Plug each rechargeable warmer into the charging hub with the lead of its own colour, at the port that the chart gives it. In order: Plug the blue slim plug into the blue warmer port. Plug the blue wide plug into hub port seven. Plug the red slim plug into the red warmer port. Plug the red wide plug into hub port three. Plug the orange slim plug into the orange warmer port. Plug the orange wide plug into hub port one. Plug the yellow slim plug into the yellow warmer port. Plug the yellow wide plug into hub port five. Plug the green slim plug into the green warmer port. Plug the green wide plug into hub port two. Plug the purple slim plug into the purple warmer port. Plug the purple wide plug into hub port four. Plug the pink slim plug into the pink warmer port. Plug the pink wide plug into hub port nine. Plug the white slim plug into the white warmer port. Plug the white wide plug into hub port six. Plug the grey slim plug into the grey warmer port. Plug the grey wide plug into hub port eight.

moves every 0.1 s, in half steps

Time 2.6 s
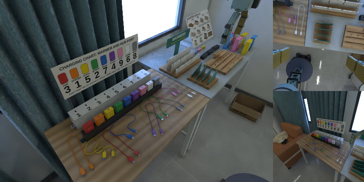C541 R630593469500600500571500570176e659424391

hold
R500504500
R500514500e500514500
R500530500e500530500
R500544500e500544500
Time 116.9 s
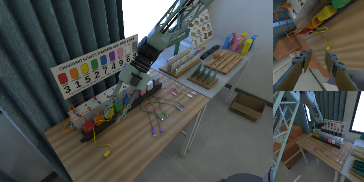C541 R469639369452572451585551492046e580490373

R497514478479524474500
R497518478480524476500
R497526478480524476500
R499542480480524476500
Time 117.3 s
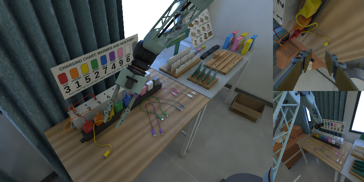C541 R469644365456574448590533470046e577493372

R502554481480524476500
R504566483480524478500
R503568485480524478500
R503566485481522480500
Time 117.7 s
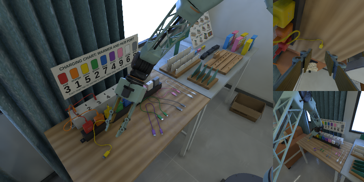C541 R469657361459573445587512452046e570501374

R503556487483518481500
R502538491488514486500
R501524494494510491500
R499512496497504497500
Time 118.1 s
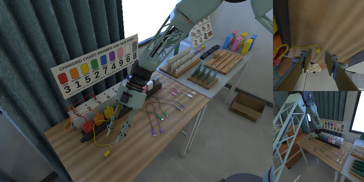C541 R470664359461572443582500443046e566508376

hold
hold
hold
R493506489500500500482
R484516477
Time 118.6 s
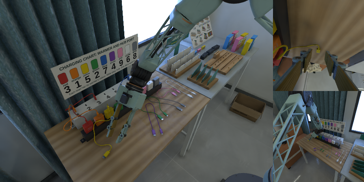C541 R470665359461572443583500444046e565509376

R472530460
R463538449500498500500
R466540455
R476534469
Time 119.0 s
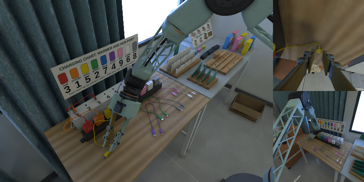C541 R463672350463572442584499445028e559515371

R490524484
R494514493
hold
hold
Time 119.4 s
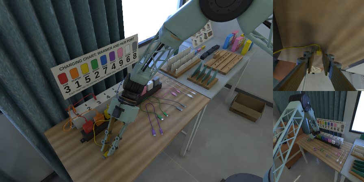C541 R461675348462572442583500445028e557518370

hold
hold
hold
R500500500500500500472
hold
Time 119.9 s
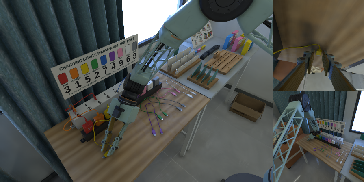C541 R461675347462572442583500444028e557518370

hold
hold
hold
hold
R502502500
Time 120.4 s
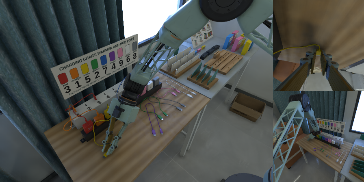C541 R461675347462572442583500444016e557518370

R502506500
R500510500
R500512500
R500514500
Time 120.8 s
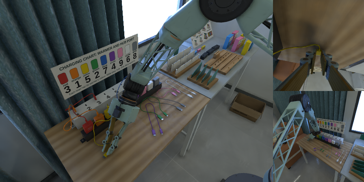C541 R461675348461572442583500444016e556518370

hold
hold
R500506500504496501500
R500496502507494504500
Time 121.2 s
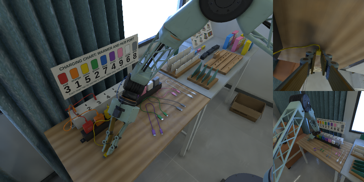C541 R461675348461572442583500445016e557518370

R504476507510488508500
R508454515513482513500
R513440528516476517500
R518438539519472518500
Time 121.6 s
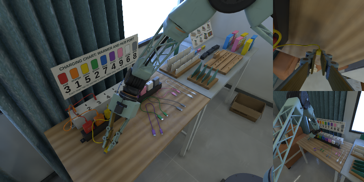C541 R463668351461573444588513455016e561511370

R520440549519470520500
R523442554519470520500
R524444556519470520500
R524444556519470520500
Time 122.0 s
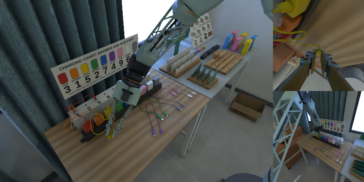C541 R467656361461575447592532477016e569502373

R524442556519470520500
R523444554519472518500
R526444556519472520500
R525444554519470520500
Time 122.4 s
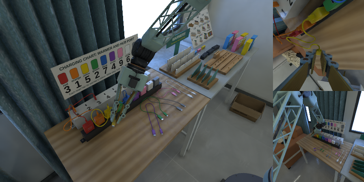C541 R472644373460576449588547502016e578494376

R526444556519470520500
R523444554519472520500
R524444556519472520500
R521446555519470520500
